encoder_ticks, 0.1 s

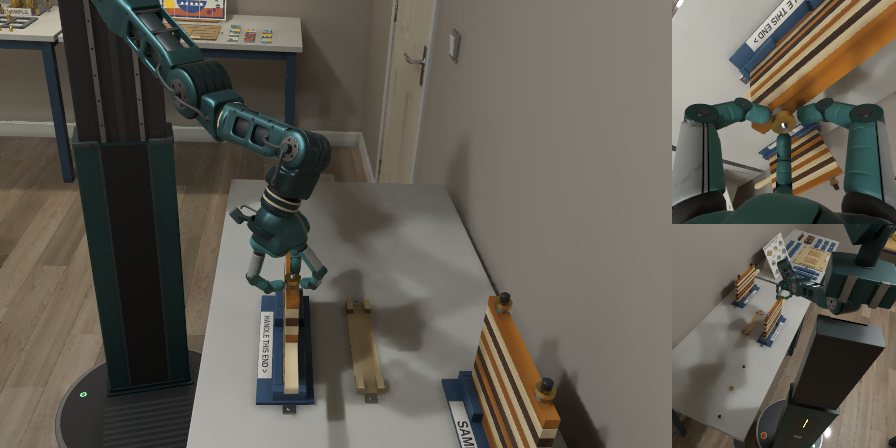R joints -30 57 35 -23 -100 -72, 572 277 225, -5 26 -96, -16 95 26, 34, tips 0 -25 137, 22 13 136, -22 13 137. Torso joints 835. Base. Camera 1446 61 864, -82 27 -50, 27 96 6
1706,2697,2444,1782,906,1229,34,0,-25,137,22,13,136,-22,13,137,835,0,0,2048

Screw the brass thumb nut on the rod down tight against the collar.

1704,2671,2500,1767,1007,932,34,0,-25,137,22,13,137,-22,12,137,835,0,0,2048
